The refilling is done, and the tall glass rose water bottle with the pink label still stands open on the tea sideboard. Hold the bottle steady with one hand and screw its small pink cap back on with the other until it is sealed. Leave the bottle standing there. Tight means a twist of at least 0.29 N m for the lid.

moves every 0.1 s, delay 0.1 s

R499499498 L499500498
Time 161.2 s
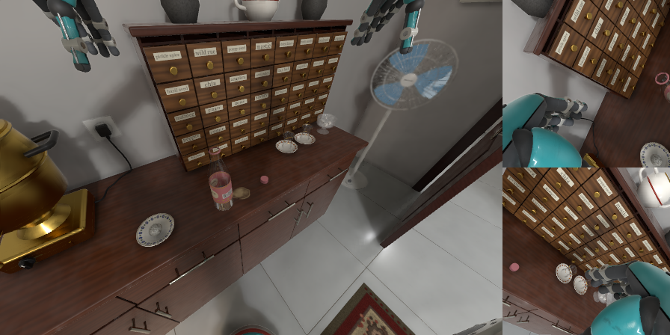C543 R541507318500600500472500596063t510492581i514569582m503570583r492570580l481569568e570497260 L460508301500600499528499404063t510508581i514431582m503430583r492430580l481431568e434499249

hold
Rr500493501l500499501
Ri501500500m501500500r500472496l501484505
Ri502500500r501461481l504464497
Rm501500500r502467465l505460479
Rm501500500r502485469l503475470
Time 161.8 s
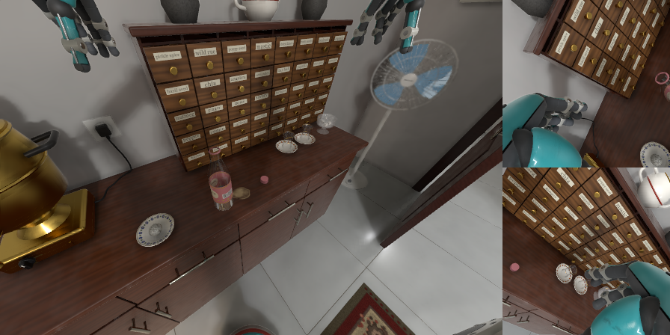C543 R541507318500600500472500596063t510492581i515569582m503570583r492542575l483550572e570497260 L460508301500600499528499404063t510508581i514431582m503430583r492430580l481431568e434499249

Rl501493477
Rl500500489
hold
R500504498r500500499l500501498 L499501499501500499500
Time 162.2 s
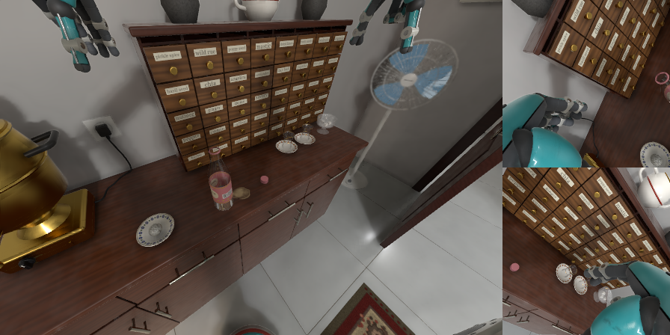C543 R541507318500600500472500596063t510492581i516569582m504570583r494527545l486525542e570497260 L460508301500600499528499404063t510508581i514431582m503430583r492430580l481431568e434499249

R502509498500502501500 L499502500502500497500
R506520498501505503500 L499506503504499493500
R510532497501507504500 L498510506506499489500
R512542497501508505500 L498514508508499486500
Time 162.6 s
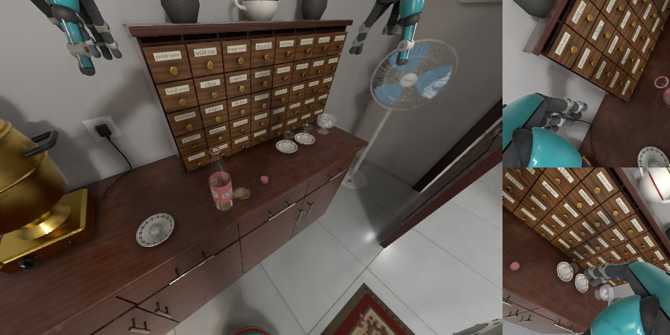C543 R542511318498600500475499597063t510492581i516569582m504570583r494527544l486526540e573499259 L460509302505600502529501404063t510508581i514431582m503430583r492430580l481431568e433501248

R513547497501509505500 L498516509509499484500
R513550497501510506500 L497516509510499484500
R514550496501510506500 L497516509510498484500
R512546497501509505500 L498515508509499485500
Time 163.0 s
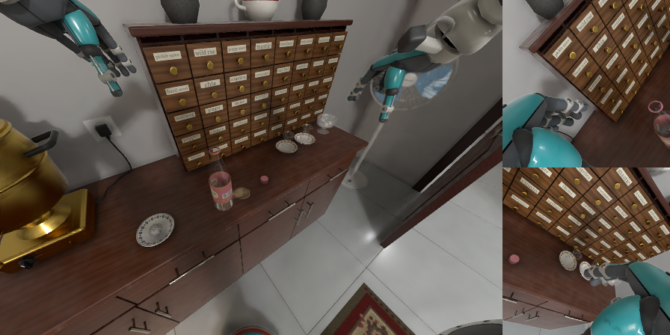C543 R548530318490600502488497599063t510492581i516569582m504570583r494527544l486526540e583514257 L460516307526595515531506405063t510508581i514431582m503430583r492430580l481431568e425508247

R507539499501507504500e501579520 L498513507508499487500
R504534500501506504500 L498512507507499488500
R506538502500507505500 L498513507507499488500
R504544506500509505500 L498514507508499486500
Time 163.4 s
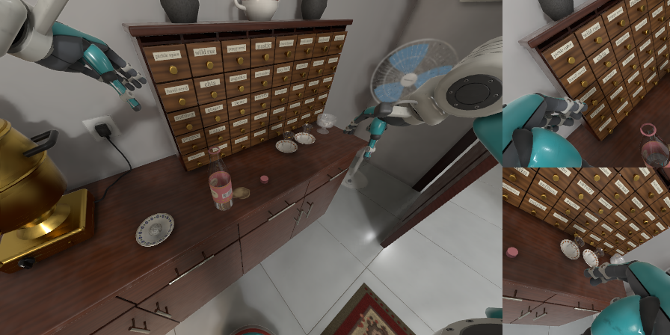C543 R551547318484599505500495600063t510492581i516569582m504570583r494527544l486526540e585543263 L459521311544586526535511407063t510508581i514431582m503430583r492430580l481431568e420515246

R499547512501510505500 L498516508509499484500e490517494
R492545519501510506500 L497517510510499483500
R485538526501510506500e484518512 L497518511510498483500
R478531532501510506500e477518522 L498518511510498484500
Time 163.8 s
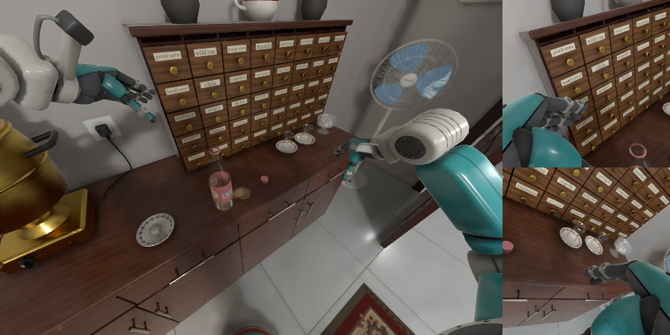C543 R551567324476597508514495599063t510492581i516569582m504570583r494527544l486526540e581558262 L459527316560570537539515409063t510508581i514431582m503430583r492430580l481431568e416523244

R473522535501510506500e469517529 L499517511510499484500
R469515537501510506500 L499517510510499483500
R466509537501510506500 L498518510509498483500
R465504537502510506500 L499518509510499484500
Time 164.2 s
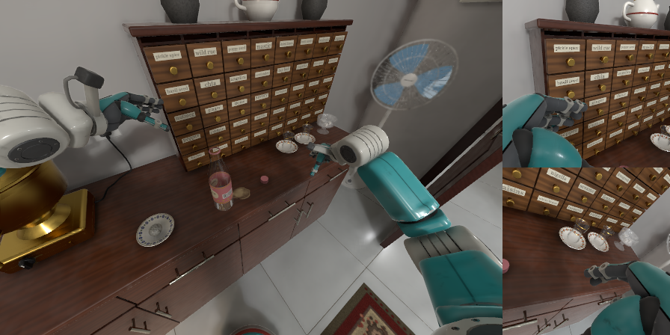C543 R540577339470594513529496596063t510492581i516569582m504570583r494527544l486526540e569565272 L459535321574548547545518412063t510508581i514431582m503430583r492430580l481431568e414532243

R465501537502510506500 L500517510510499484500
R465500537501510506500 L500517510510499483500
R467500535501509506500 L500517510509499484500
R469500533501509505500 L500517509509498485500
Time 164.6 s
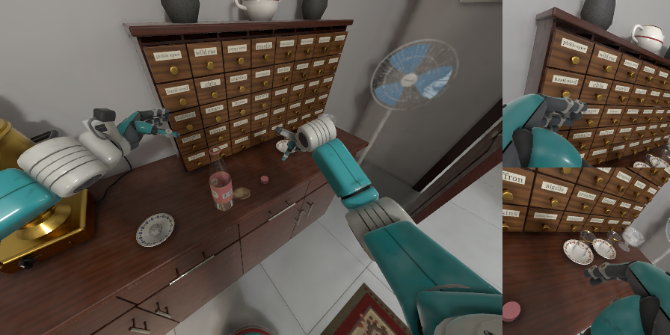C543 R525579355464591519543498590063t510492581i516569582m504570583r494527544l486526540e551564284 L459541326581522554551518416063t510508581i514431582m503430583r492430580l481431568e417546245

R475500526501507504500 L500514507507498488500
R483500516501505503500 L500510504505499492500
R492500507 L501505501503500495500
L501501499501500498500
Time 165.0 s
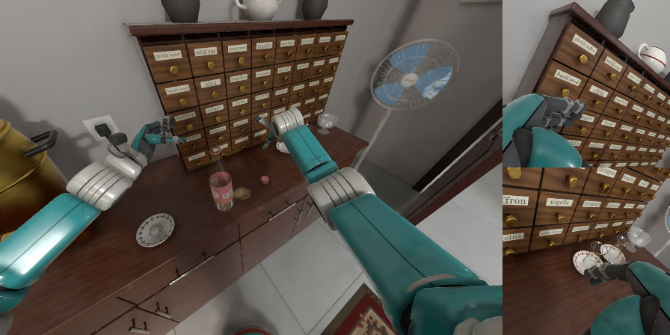C543 R514579367460589524551500586063t510492581i516569582m504570583r494527544l486526540e535555291 L459547330583502556555518419063t510508581i514431582m503430583r492430580l481431568e423560246

R501500497500501500500
L501499499
hold
hold
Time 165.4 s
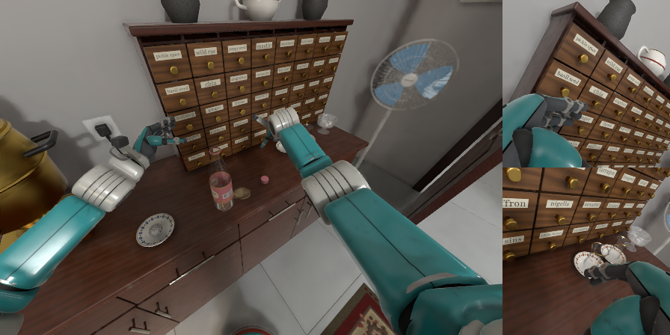C543 R513579368461589525553500585063t510492581i516569582m504570583r494527544l486526540e533553292 L459547330583500556556517419063t510508581i514431582m503430583r492430580l481431568e424561246

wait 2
L501499497
L501499496
hold
L501499498
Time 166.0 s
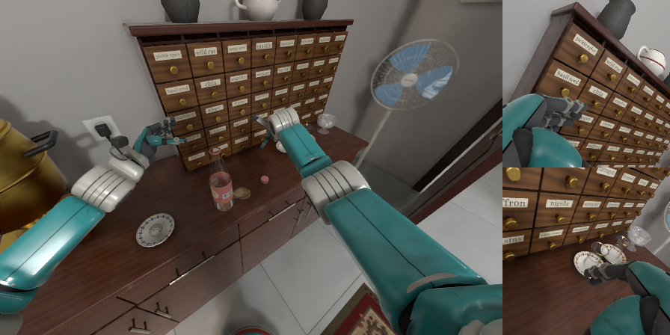C543 R513579368461589525553500585063t510492581i516569582m504570583r494527544l486526540e533553292 L459547330583500556556517419063t510508581i514431582m503430583r492430580l481431568e424561246

R501499497
hold
L501500498
R501503496e498502501 L501504498e502505503
R501510496e497510501 L501510499e503513503
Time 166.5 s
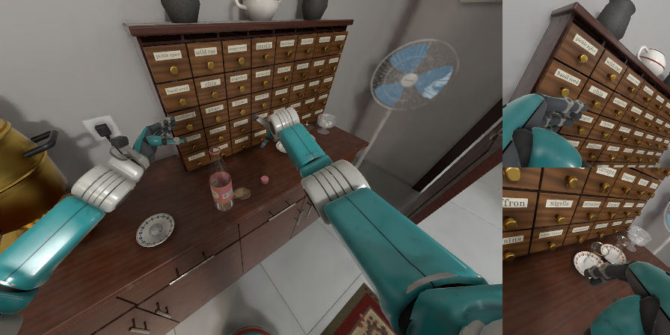C543 R513579368461589525553500585063t510492581i516569582m504570583r494527544l486526540e533552292 L459547330583500556556517419063t510508581i514431582m503430583r492430580l481431568e424561246

R501517497e496518501 L501517499e503521503
R500522497e495523501 L501523499e504526503
R500527497e495525500 L501527499e505529502
R501525497e496524501 L500525498e504527502
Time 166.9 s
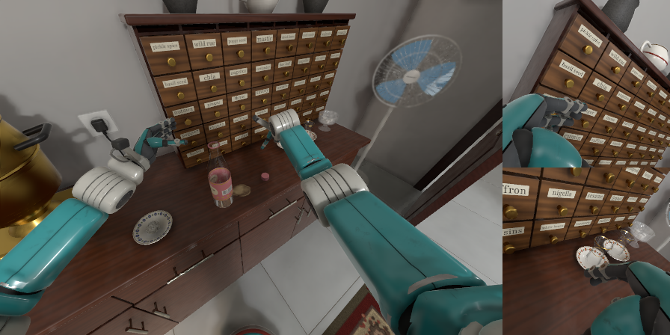C543 R514580368461589524553500585063t510492581i516569582m504570583r494527544l486526540e533554291 L459548329583500556556517419063t510508581i514431582m503430583r492430580l481431568e425564245

R501521496e497523501 L500521498e502524502
R501519496e498521501 L501520498e502523503
R501518497e498520502 L501518498e501522503
R501520497e497521502 L501520498e501523503
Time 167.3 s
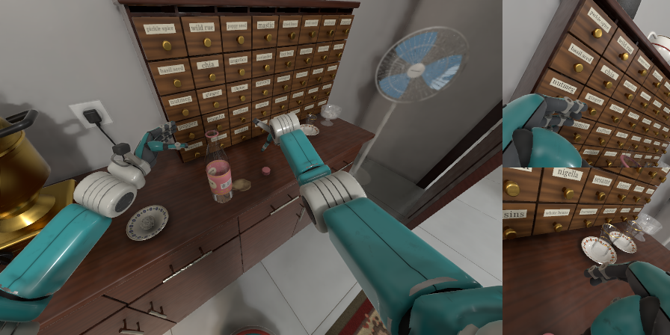C543 R514581366461589525553500585063t510492581i516569582m504570583r494527544l486526540e533556290 L460549328583500556556517419063t510508581i514431582m503430583r492430580l481431568e427566244

R500520497e497522502 L501520498e502523503
R500518497e497521502 L501519498e502523503
R501517497e497521502 L501518498e502523503
R501518497e497521502 L501519498e503523503
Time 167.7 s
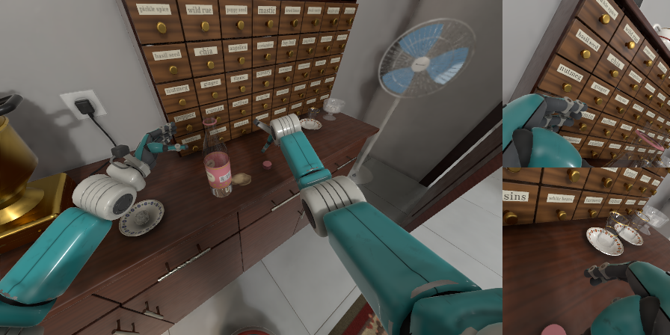C543 R514581365461589525553500585063t510492581i516569582m504570583r494527544l486526540e533558289 L460549327583500556556517419063t510508581i514431582m503430583r492430580l481431568e428568243

R501518497e497521502 L501518498e503524504
R501513498e497520503 L501513498e503524505
R501507498e496513503 L501506498e504517505
hold
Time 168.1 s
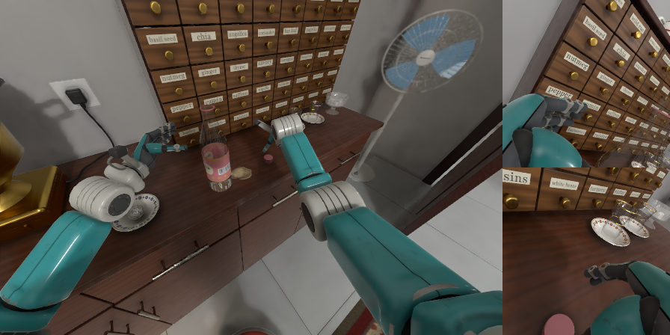C543 R515580364461589524553500585063t510492581i516569582m504570583r494527544l486526540e532559288 L460548326583500556556517419063t510508581i514431582m503430583r492430580l481431568e429570242

R500498497
hold
R500500497
hold
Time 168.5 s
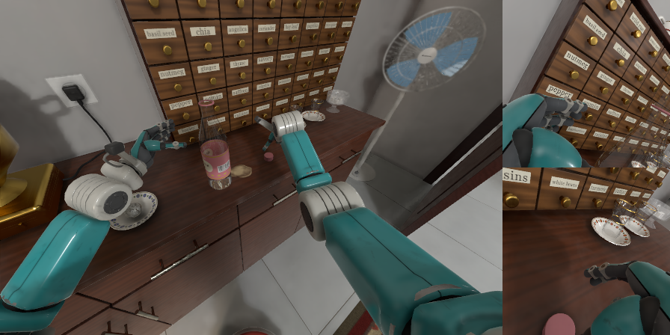C543 R515578364461589525553500585063t510492581i516569582m504570583r494527544l486526540e532559288 L460547325583500556555517419063t510508581i514431582m503430583r492430580l481431568e430570243

R501501498t500507501i500494501m500493500 L502500500
R501503497i500493501m500488500 L505500502
R501507497t500506500i500494500m500490500 L510499505
R501514497500500501500t500504500i500496500 L517500511500499500500
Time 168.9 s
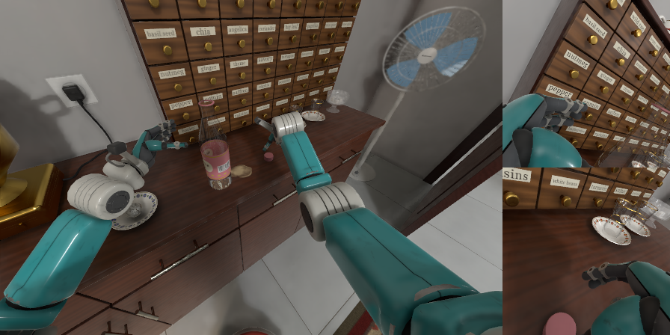C543 R515579364461589525553500585056t510498582i516564583m504563583r494527544l486526540e532560287 L461547326583500556556517419063t510508581i514431582m503430583r492430580l481431568e431570243

R502519497t500504500i500496500 L524500516
R502522497t500505500i500498500m500497499 L528500518
R501521497t500510500i500496500m500495499r500500499l500500499 L527500516
R500515497t500503500i500499500m500499500r499500500 L522500513
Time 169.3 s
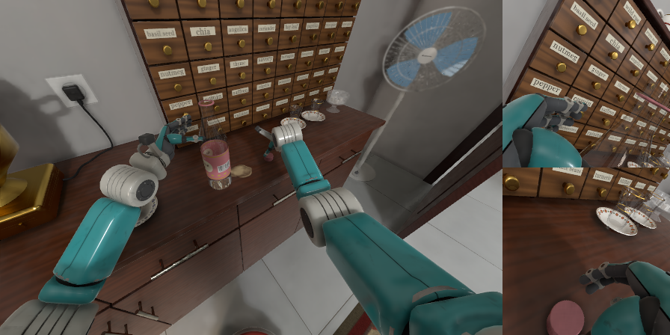C543 R515587363460588525553500585046t510503582i516559583m504558583r494527544l486526540e532562286 L470547333582500557556517419063t510508581i514431582m503430583r492430580l481431568e440572250

R500508497t500498500m500503501 L516499509
R500503497r500500501 L512499506
Rm500502500 L510499504
L507499503
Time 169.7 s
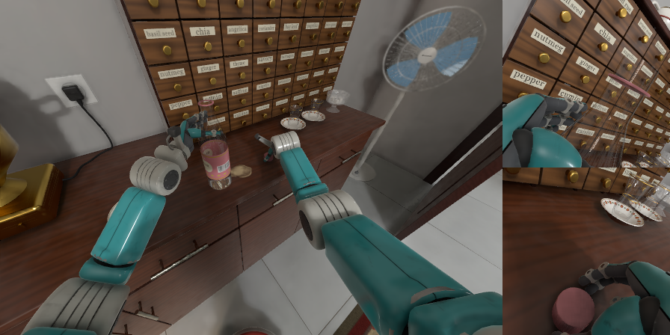C543 R515592363460588525553500585043t510505582i516558583m504558583r493527544l486526539e532563286 L477547338582500557556517419063t510508581i514431582m503430583r492430580l481431568e447571255

Rl500500501 L504499502
L502500500
hold
hold
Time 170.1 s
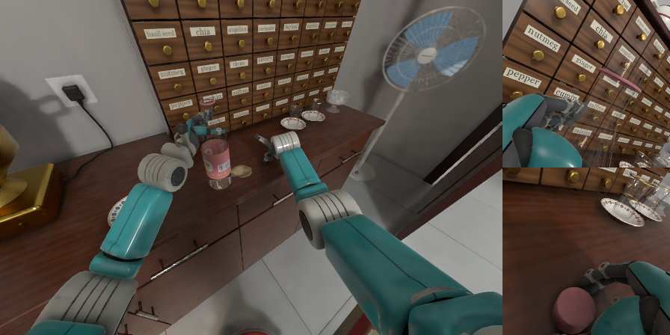C543 R515592363460588525553500585045t510504582i516558583m504558583r494527544l486526539e532563286 L479547339582500557556517419063t510508581i514431582m503430583r492430580l481431568e449571256

hold
Lt499499500
R501499497
R501498496
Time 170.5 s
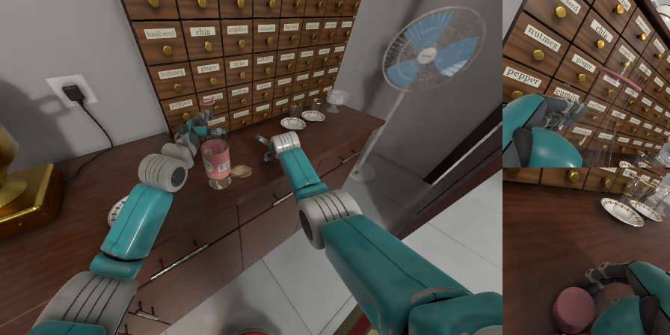C543 R515592363460588525553500585045t510504582i516558583m504558583r494527544l486526540e532563286 L479547339582500557556517419063t510508581i514431582m503430583r492430580l481431568e449571256

R501498495
hold
hold
R500498499t500502500i500499500m500498500
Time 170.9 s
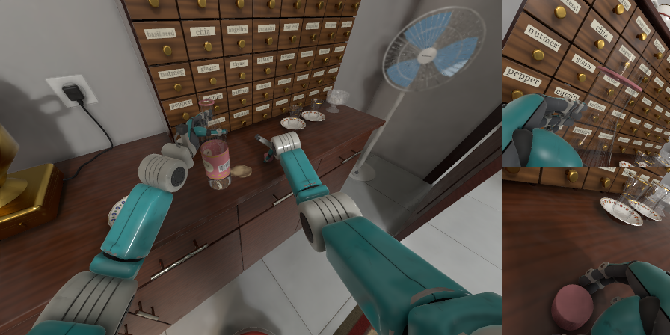C543 R515591363460588524553500585045t510504582i516558583m504558583r494527544l486526540e532564285 L479547339582500557556517419063t510508581i514431582m503430583r492430580l481431568e449571256

Rt500512500i500489500m500488500
R499498499500499500500m500488500
Rt500502500i500498500m500497500 Lt498499500
Rt500507499i499498499m500497499r500500499l501500499
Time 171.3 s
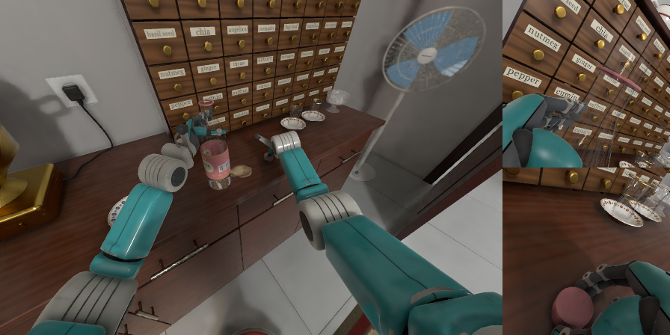C543 R515591363460588524552500585028t510511582i516550583m504550583r494527544l486526540e532563286 L479547339582500557556517419063t510508581i514431582m503430583r492430580l481431568e449571256

Rt501509498i499497499r500500498l501500498
Ri500496499m500495499
Ri500495500m500495499r500500498l500500498 Lt499499500
Rt500507499r500500498 Lt499498500
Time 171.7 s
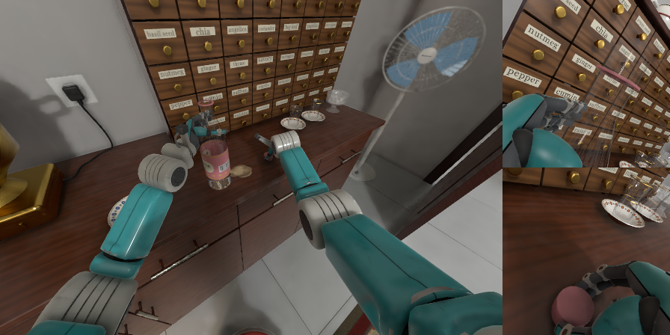C543 R515591363460588524552501585027t510513582i515550583m504550583r494527542l486526538e532563286 L479547339582500557556517419063t510507581i514431582m503430583r492430580l481431568e449571256

Rl500500498 Lt500498500
Rt500508499r500500498 Lt500498500
Lt500496502i500505501m500505500r500505500l500503502
R501497497 Lt500497501
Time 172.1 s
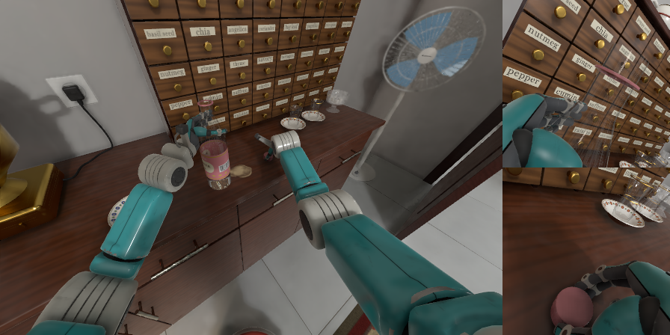C543 R515591363460588524552501585027t510512582i516549583m504549583r494527540l486526536e532563286 L479547339582500557556517419063t510505581i514431582m503430583r492430580l481431568e449571256

R501494497 Li500506500m500505500r500505500l500504502
R500492497 Lt499500500i500504500m500505500r500505500l500499500
R499489497501499500500 Li500504500m500505500r500505500
R499485497501497500500 Li500504500m500505500r500505500
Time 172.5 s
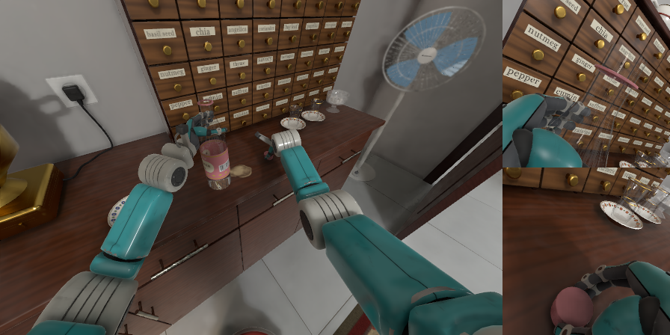C543 R515589363460588524552501585027t510512582i516549583m504549583r494527539l486526536e532563286 L479547339582500557556517419057t511504582i514438583m503437583r492436580l481435569e449571256

R497477495500494500500 Li500504500m500505500r500505500
R493466493500489500500 Li500504500m500505500r500505500
R488459490500484500500 Li500504500m500505500r500505500
R484456487500482500500 Li500504500m500505500r500505500
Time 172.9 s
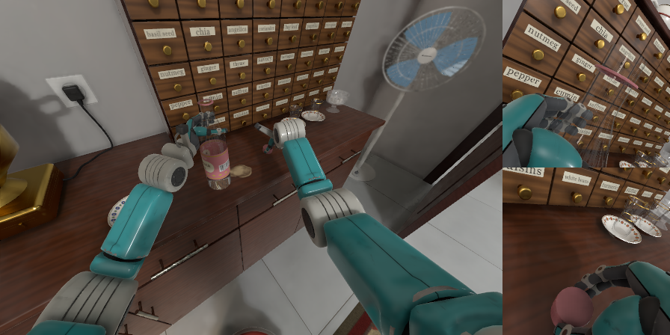C543 R513580362457588521544500590027t510512582i516549583m504549583r494527539l486526536e533562287 L479547339582500557556517419053t511506582i514443583m503443583r492443580l482433569e449571256

R482456486500481500500e503482508 Li500504500m500505500r500505500
R481456485500481500500e502478509 Li500505500m500505500r500505500
R481456485500481500500 Li500505500m500505500r500505500
R482455486500481500500 Li500506500m500505500r500505500
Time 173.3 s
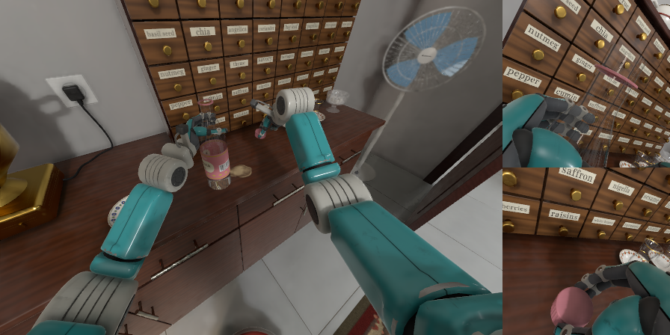C543 R506562357454588509519500598027t510512582i516549583m504549583r494527539l486526536e534555290 L479547339582500557556517419047t511506582i514448583m503449583r492449580l482433569e449571256

R482455486500481500500 Li500506500m500505500r500505500
R483455487501481500500 Li500506500m500505500r500505500
R483455487500481500500 Li500506500m500505500r500500499
R483454487500481500500 Li500503500m500505500r500499500
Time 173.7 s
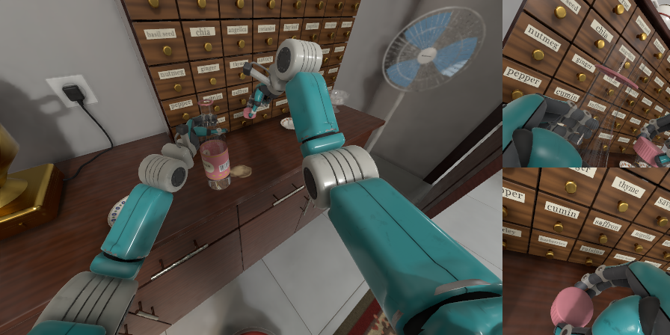C543 R498544352453588496491500600027t510512582i516549583m504549583r494527539l486526536e531543293 L479547339582500557556517419041t511506582i514455583m503456583r492454581l482433569e449571256

R481459485500482500500 Li500501500m500505500
R477468481500483501500 Lm500505500
R472477478500484501500 L500500499t499495501i500505499m500501499r500501500l500501500
R469488476501485500500 L500501499t499488502i500508498m500502498r500502499
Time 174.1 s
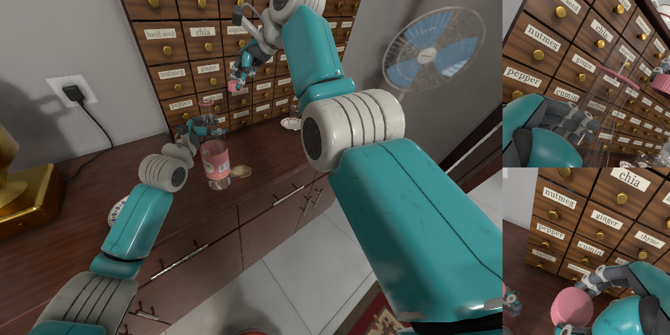C543 R490527346456588483465500594027t510512582i516549583m504549583r494527539l486526536e526523291 L479547339582500557556517419039t511507582i514456583m503460584r492452581l481434569e449571256

R470498476500487500500 Lt499481502i500511497m500503498r500503499l500501501
R477503481500493500500 Lt499481502i499510497m500505498l500502501
R486503487 Lt498484501i499510496
Lt497487501r500503500
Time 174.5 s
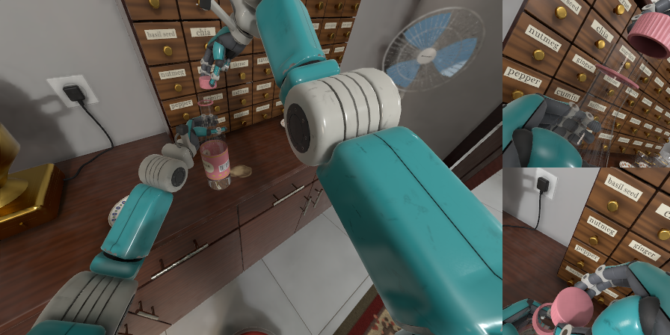C543 R478524338459588477449499586027t510512582i516549583m504549583r494527539l486526536e520521289 L479547339582500557556517419031t512500583i514458583m503460583r492454580l482436570e449571257

R500501496 Li500509497
hold
Lt495488501m500505498r500504499
hold
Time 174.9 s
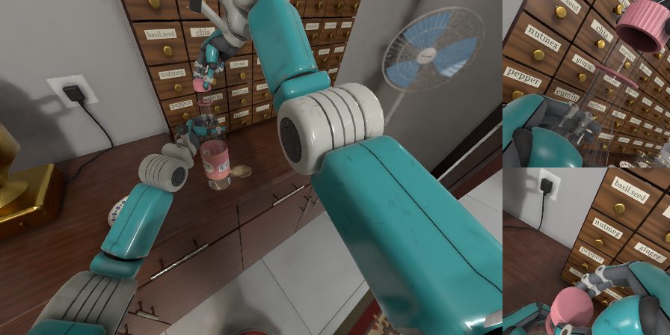C543 R476524336459588477449499586027t510512582i516549583m504549583r494527539l486526536e519523290 L479547340582500557556517419030t513500583i514459582m503460583r492454581l482436570e449571257

hold
R501501498
hold
R501501498
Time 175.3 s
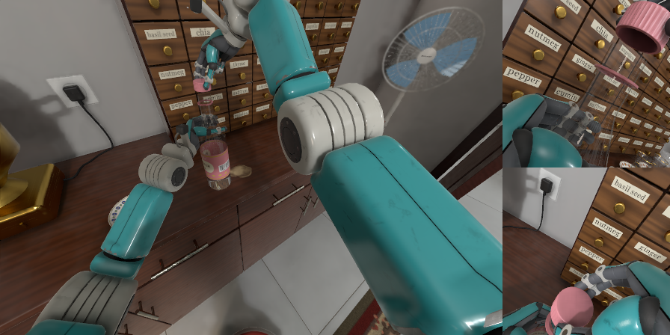C543 R477525337459588477449499586027t510512582i516549583m504549583r494527539l486526536e519523290 L479547340582500557556517419031t512501583i515459582m502460583r492454580l482437570e449571257

Lt494486501i499508498
hold
hold
R501501498
R500503498
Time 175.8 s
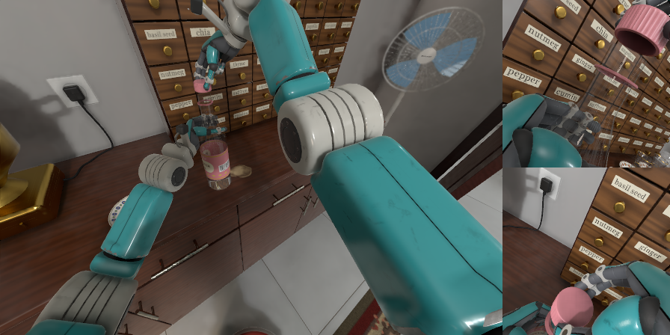C543 R477525337459588477449499586027t510512582i516549583m504549583r494527539l486526536e519524290 L479547340582500557556517419032t511501583i514458583m502460583r492454580l482437570e449571257

R500506498 Ll501500500
R500507497
R501508497
R501508498
